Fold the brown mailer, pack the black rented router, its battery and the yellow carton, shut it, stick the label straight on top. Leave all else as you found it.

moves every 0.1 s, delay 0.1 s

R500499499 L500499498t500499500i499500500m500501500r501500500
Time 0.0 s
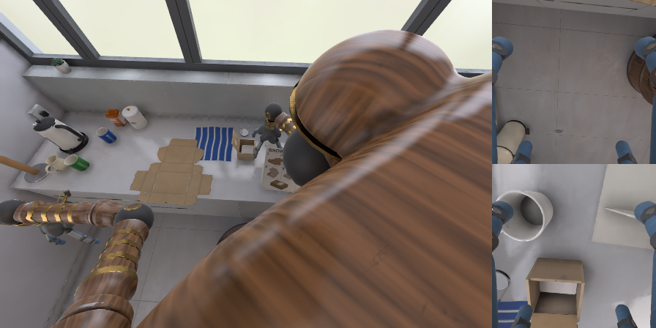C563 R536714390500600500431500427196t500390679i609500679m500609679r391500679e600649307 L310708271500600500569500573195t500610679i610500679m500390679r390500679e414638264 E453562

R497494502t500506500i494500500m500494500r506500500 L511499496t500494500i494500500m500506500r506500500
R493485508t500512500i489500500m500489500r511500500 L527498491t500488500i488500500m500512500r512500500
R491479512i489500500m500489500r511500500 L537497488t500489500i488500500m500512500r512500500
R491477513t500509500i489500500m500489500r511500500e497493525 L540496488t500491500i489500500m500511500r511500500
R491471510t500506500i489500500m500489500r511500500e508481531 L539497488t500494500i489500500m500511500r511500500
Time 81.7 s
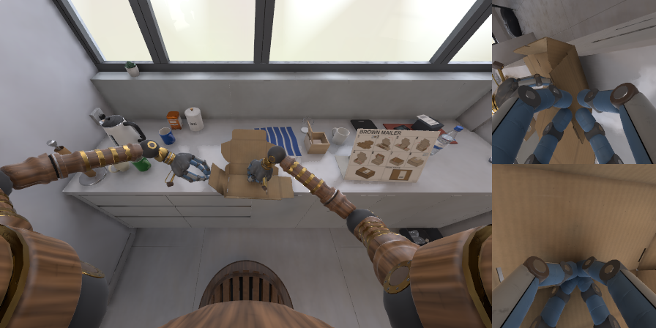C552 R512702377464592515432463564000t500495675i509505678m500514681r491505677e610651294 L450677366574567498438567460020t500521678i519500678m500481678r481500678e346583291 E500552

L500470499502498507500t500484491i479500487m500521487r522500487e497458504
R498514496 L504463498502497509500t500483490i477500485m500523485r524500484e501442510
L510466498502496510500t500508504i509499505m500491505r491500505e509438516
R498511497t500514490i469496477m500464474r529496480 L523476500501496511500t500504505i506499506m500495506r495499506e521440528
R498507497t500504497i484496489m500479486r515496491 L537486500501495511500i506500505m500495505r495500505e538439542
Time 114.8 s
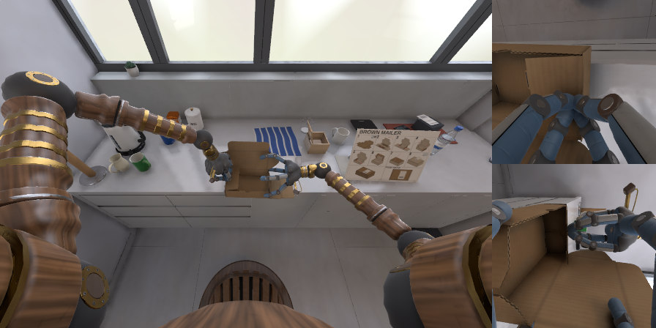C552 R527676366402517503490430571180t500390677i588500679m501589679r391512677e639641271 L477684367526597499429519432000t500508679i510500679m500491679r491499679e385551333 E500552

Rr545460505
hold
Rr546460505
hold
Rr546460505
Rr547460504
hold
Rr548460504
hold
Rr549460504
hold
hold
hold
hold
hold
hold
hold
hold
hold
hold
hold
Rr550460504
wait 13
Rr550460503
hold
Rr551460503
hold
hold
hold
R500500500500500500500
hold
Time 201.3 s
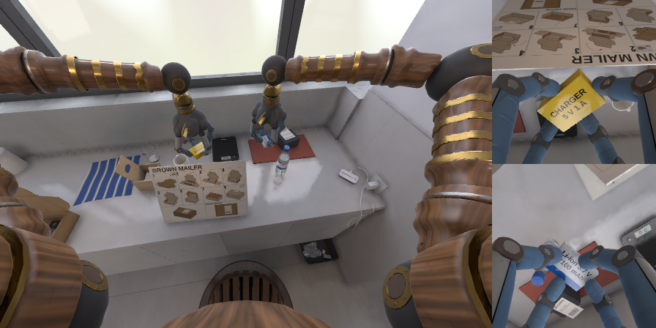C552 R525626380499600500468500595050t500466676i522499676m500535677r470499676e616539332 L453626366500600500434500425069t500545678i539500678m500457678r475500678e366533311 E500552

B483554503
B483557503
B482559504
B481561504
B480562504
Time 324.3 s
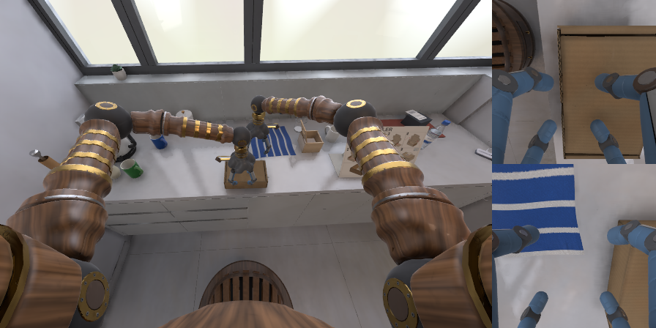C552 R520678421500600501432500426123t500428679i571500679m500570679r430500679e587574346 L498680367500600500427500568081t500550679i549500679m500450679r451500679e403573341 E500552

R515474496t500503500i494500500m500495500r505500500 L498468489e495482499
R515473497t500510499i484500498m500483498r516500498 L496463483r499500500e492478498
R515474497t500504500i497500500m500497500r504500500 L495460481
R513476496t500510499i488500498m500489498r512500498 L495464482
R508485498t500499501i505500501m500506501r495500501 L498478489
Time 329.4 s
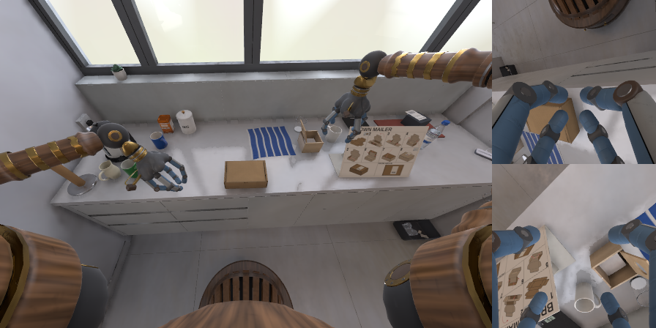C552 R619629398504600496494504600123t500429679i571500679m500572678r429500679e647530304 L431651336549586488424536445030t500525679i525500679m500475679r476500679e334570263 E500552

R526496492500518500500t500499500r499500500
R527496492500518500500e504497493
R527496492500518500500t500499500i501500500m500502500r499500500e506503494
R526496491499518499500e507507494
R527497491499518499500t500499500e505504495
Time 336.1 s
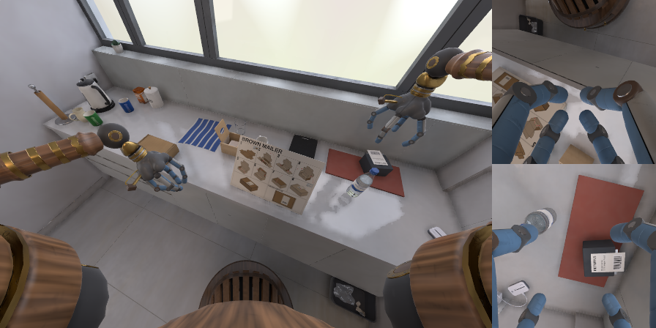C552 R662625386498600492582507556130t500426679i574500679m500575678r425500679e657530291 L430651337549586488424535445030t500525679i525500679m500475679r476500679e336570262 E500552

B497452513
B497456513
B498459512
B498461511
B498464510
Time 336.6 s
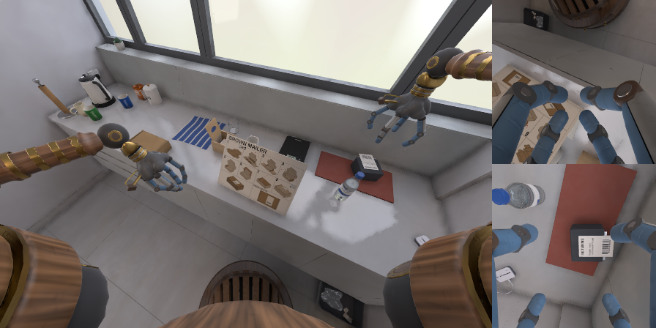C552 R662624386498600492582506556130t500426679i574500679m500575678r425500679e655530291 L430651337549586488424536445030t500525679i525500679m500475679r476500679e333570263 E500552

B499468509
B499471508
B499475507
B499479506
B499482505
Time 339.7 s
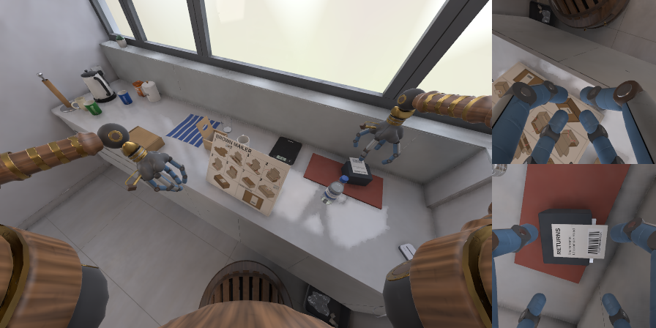C552 R664658388498600491583507555130t500426679i574500679m500575678r425500679e657550297 L430652336549586488424536445030t500525679i525500679m500475679r476500679e334570263 E500552

R500499500
hold
R499499499
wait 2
R500515498498500500500
R499531498496500501500e492525516
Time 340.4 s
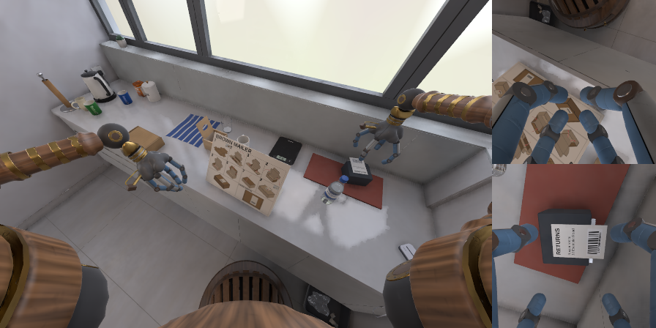C552 R664659389498600491583507555130t500426679i574500679m500575678r425500679e656552298 L430652336549586488424536445030t500525679i525500679m500475679r476500679e334570263 E500552

R499538499495500501500e489530520
R500535499496500500500e489528519
R499528499497500500500e490525516
R499520498498500500500i499500500m500499500r501500500e492521512
R499514498498500500500e491515512
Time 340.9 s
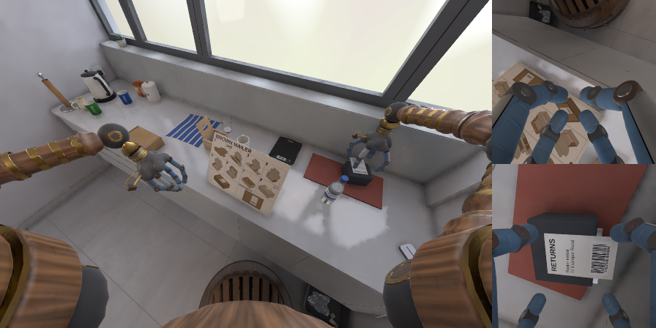C552 R664677388496598483583513554130t500426679i574500679m500575678r425500679e652565305 L430652336549586488424535445030t500525679i525500679m500475679r476500679e333571262 E500552

R500513499
R500510501t500504500i494500500m500494500r506500500
R499510500499500500500t500502500i498500500m500497500r503500500
R500506500t500502500i497500500m500497500r503500500
R500502501499500500500t500506500i491500500m500491500r509500500
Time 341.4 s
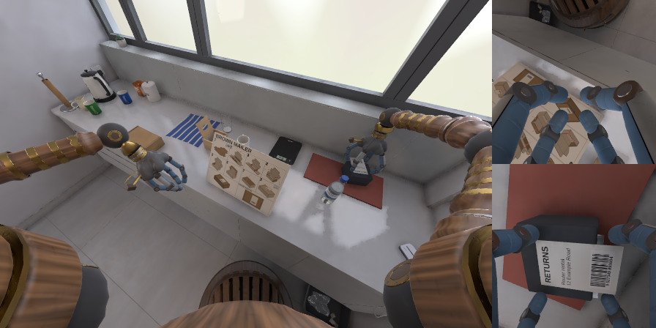C552 R664684388495598480583515554124t500428679i571500679m500571678r429500679e649570309 L430651336549586488424536445030t500525679i525500679m500475679r476500679e334570263 E500552

R500499502t500505500i497500500m500496500r504500500
R499499502499499500500i495500500m500495500r505500500
Rt500508499i489500499m500489499r512500499
R500499501t500509499i487500499m500487499r513500499
R501499501t500513498i482500497m500482497r519500497
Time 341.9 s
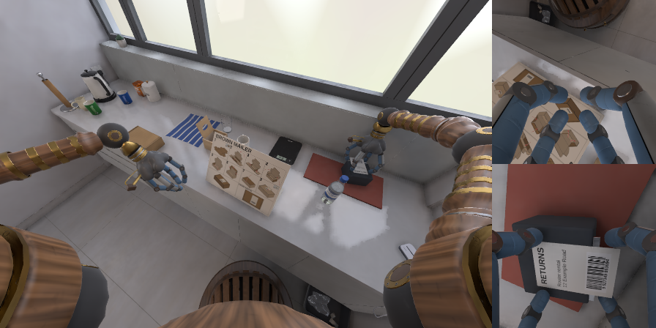C552 R664684389495598478582516554106t500436679i561500678m500561678r437500678e647572311 L430651336549586488424536445030t500525679i525500679m500475679r476500679e334570263 E500552

R500499501t500510499i487500498m500487498r515500498
R500499501t500499501i505500501m500505501r498501501
R500498501t500498501i505499502m500506502r494501502
Ri508499502m500508502r492501502
R500499500501500500500t500502500i499500501m500499501r499500501
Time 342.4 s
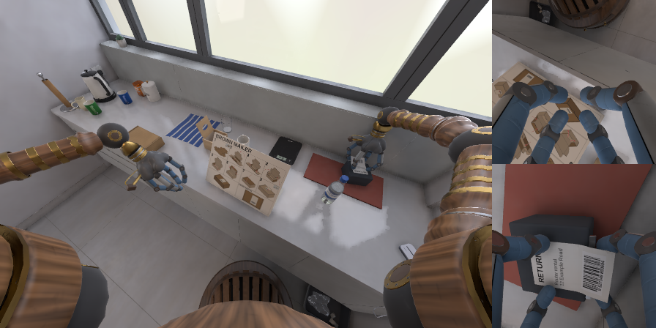C552 R664683391496598478582516554093t500443678i555500678m500556678r445500678e646573312 L430651336549586488424536445030t500525679i525500679m500475679r476500679e334570263 E500552

R500498500i497500500m500497500r503500500
R500498501501500500500t500505499i491500498m500492498r508500498
R500498501502500500500t500509498i486500496m500486496r515500496
Rt500509498i487500497m500487497r513500497
R500498500502500499500t500501501i500500502m500500502r500500502
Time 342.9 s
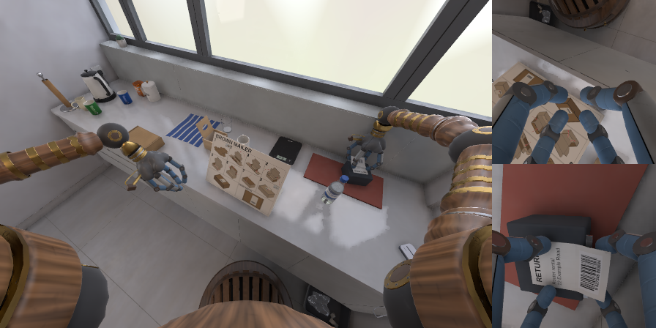C552 R664683392496598480582515555077t500450677i546500676m500547676r454500676e647572311 L430651336549586488424536445030t500525679i525500679m500475679r476500679e334570263 E500552

R500498501t500500502i502500503m500501503r498500503
R500498500501500500500t500501502
R500498500502500500500i497500501m500497501r503500501
R500498500t500505500
R500499500t500502500i497500500m500498500r502500500
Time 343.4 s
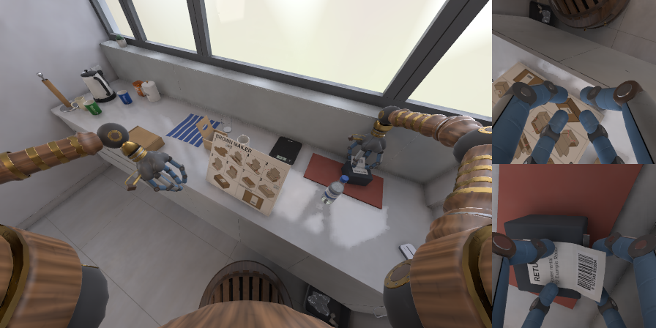C552 R665682393496598483583512555072t500453679i545500679m500545679r455500679e648571310 L430651336549586488424536445030t500525679i525500679m500475679r476500679e334570263 E500552

R500499501502500500500t500506498i492500497m500492497r507500497
R500498501t500508497i488500496m500488496r512500496
R500498500t500511496i484500494m500484494r516501494
R500498500501500500500t500506498i491500497m500491497r509500497
R500498501502500499500t500496503i505500504m500506504r494500504
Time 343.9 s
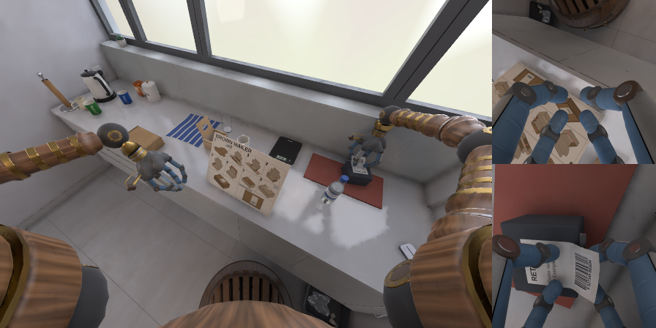C552 R665682394496599485583511555047t500464675i531500675m500531674r469500674e649570310 L430651336549586488424536445030t500525679i525500679m500475679r476500679e334570263 E500552

R500498501502500499500t500499504i505500505m500505505r495500505
R499498500502500500500t500504503i503500504
R500498500502500500500t500505501i497500501m500498501r502500501
R501498500t500505500i495500500m500496500r504500500
R500498501502500500500t500505500i495500500m500495500r504500500
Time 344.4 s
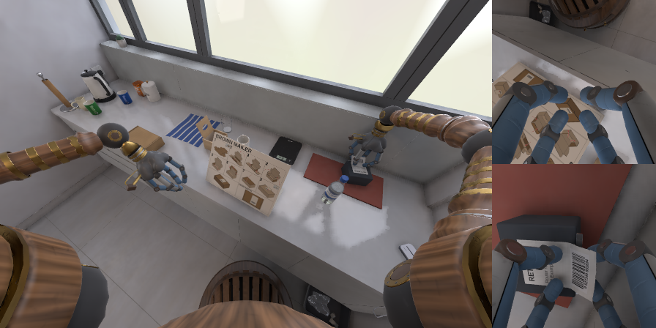C552 R665682395497599488583509556047t500467679i532500679m500534679r466500679e650569308 L430651336549586488424536445030t500525679i525500679m500475679r476500679e334570263 E500552

R500498501t500505500i495500500m500495500r504500500
R500498500502500499500t500505500i495500500m500495500r504500500
R499498501t500505500i495500500m500495500r504500500
R500498501501500500500t500505500i494500500m500495500r505500500
R500498501t500505500m500495500r505500500
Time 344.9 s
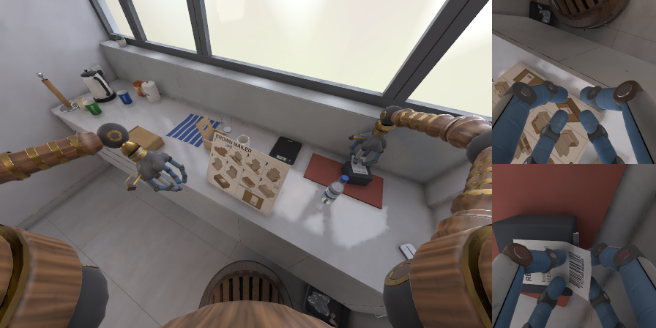C552 R665681396498600491583507556034t500474679i526500679m500527679r471500679e650569308 L430651336549586488424536445030t500525679i525500679m500475679r476500679e334570263 E500552

R500498500501501500500t500505500i495500500m500495500r505500500
R500498501m500495500r505500500
R500498501501500500500t500504500i495500500m500495500r505500500e496499503
R499498501502499500500m500495500r505500500
Rt500502498i496500498m500497498r503500498
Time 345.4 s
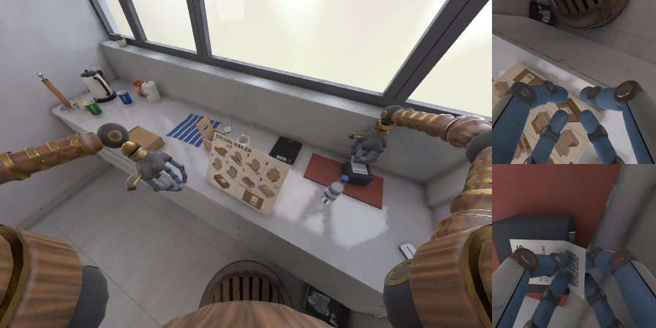C552 R665682397498600493583506556020t500480679i519500680m500520679r478499679e651569307 L430652336549586488424536445030t500525679i525500679m500475679r476500679e334571263 E500552

R500500500t500505497i493500496m500494496r507501496
Rm500495496
Ri495500497
hold
hold
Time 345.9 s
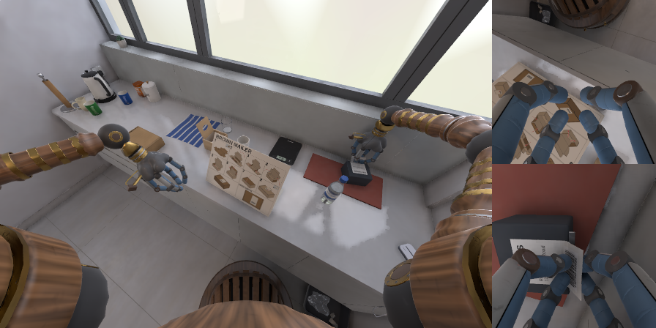C552 R665681397498600493583506556014t500482678i515500677m500515676r481498677e651569308 L430652336549586488424536445030t500525679i525500679m500475679r476500679e334571263 E500552

hold
hold
R500499499
R500492495499500500500
R499484491497501500500
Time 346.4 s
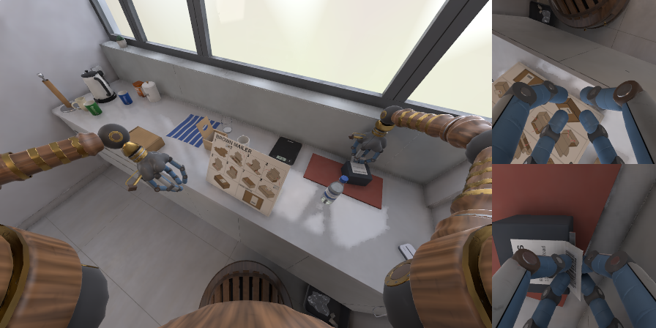C552 R665680396498600492583506556011t500484677i514500676m500515675r483499676e651568307 L430652336549586488424536445030t500525679i525500679m500475679r476500679e334571263 E500552

R498479489497501500500t500503498i496500498m500497499r504501498
R497477487496500501500t500503498i495501497m500496498r504500498
R498474487496500501500t500503498i495501497m500495498r505500498e500485499
R498472487495500501500t500503498i493501496r505500497e498484502
R497469487494500502500t500503499m500495498r505500498e497484501
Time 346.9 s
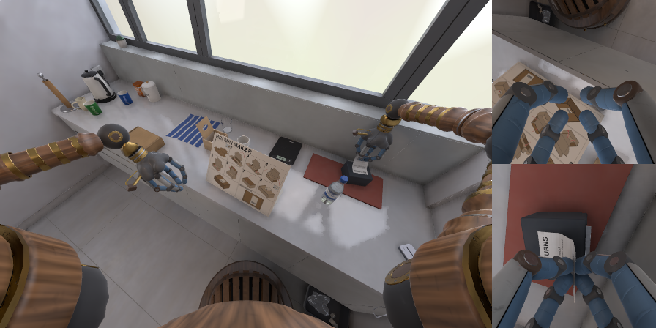C552 R664667390497599485583511555006t500487675i512500675m500512674r487500674e653558304 L430651336549586488424536445030t500525679i525500679m500475679r476500679e334570263 E500552

R497467487495500502500t500504498i493500496m500494496r505500497
R498462489496500501500t500505498i492500496m500493496r506500497
R498456491496500501500t500505497i490500495m500491495r507500496
R499451494e495475500
R499448497t500505497e494472499
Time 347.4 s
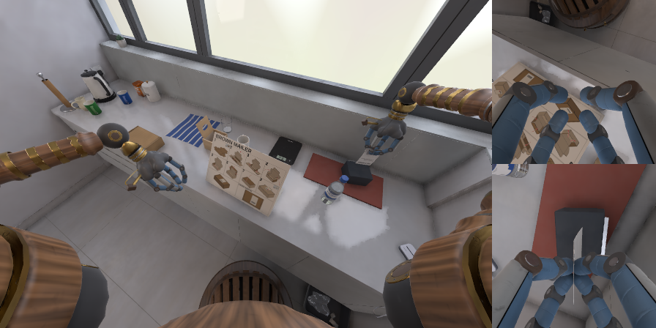C552 R663648385495598479583516554004t500488675i511499675m500511674r488500674e653544301 L430651336549586488424536445030t500525679i525500679m500475679r476500679e333570263 E500552

R500447498r507501496e494475499
R500448498e494478499
R500448498e493478499
R500448498e492479500
R500448497e491480501
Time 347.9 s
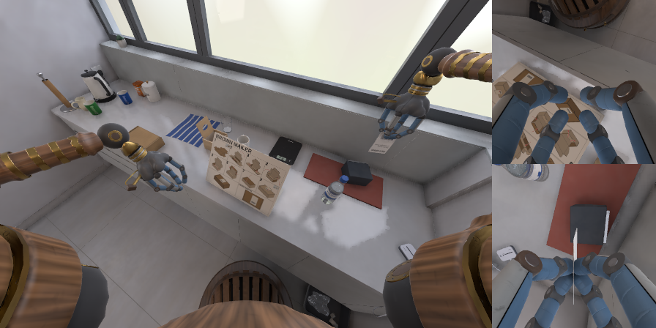C552 R663619384495598479583516554004t500488675i511499675m500511674r488500674e651530297 L430652336549586488424536445030t500525679i525500679m500475679r476500679e334571263 E500552

R499451497e491482502
R499470498e493491504
hold
R500500499
Rt500502500i496500498m501496498r502501499
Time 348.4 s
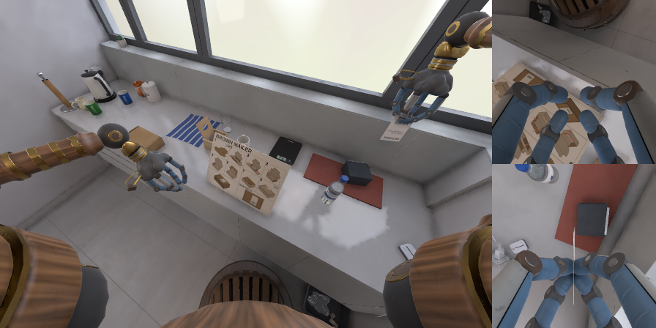C552 R663603384495597478583516554004t500488675i511499675m500511674r488500674e649524297 L430651336549586488424536445030t500525679i525500679m500475679r476500679e334570263 E500552

hold
hold
Rm500496498
Ri495499497
hold
